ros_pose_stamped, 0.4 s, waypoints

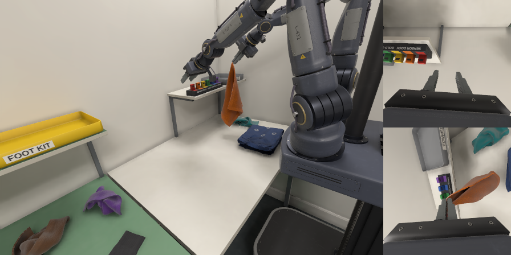R 522 -139 482, 71 -4 -70, -70 9 -71, 2. L 619 153 430, 81 -10 -57, 13 99 0, 43. Base. Camera -5 784 563, 65 -65 -41, -73 -67 -9
right_pose: {position: {x: 0.5220, y: -0.1390, z: 0.4820}, orientation: {x: -0.619, y: 0.685, z: -0.272, w: 0.272}}
right_gripper: {position: 0.0021}
left_pose: {position: {x: 0.6192, y: 0.1529, z: 0.4302}, orientation: {x: 0.056, y: 0.885, z: -0.029, w: 0.461}}
left_gripper: {position: 0.0427}
base: {forward: 0.0000, left: 0.0000, turn_left: 0.000}

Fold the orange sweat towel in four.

right_pose: {position: {x: 0.5152, y: -0.1408, z: 0.5223}, orientation: {x: -0.627, y: 0.679, z: -0.279, w: 0.261}}
right_gripper: {position: 0.0042}
left_pose: {position: {x: 0.6191, y: 0.1527, z: 0.4303}, orientation: {x: 0.056, y: 0.885, z: -0.029, w: 0.461}}
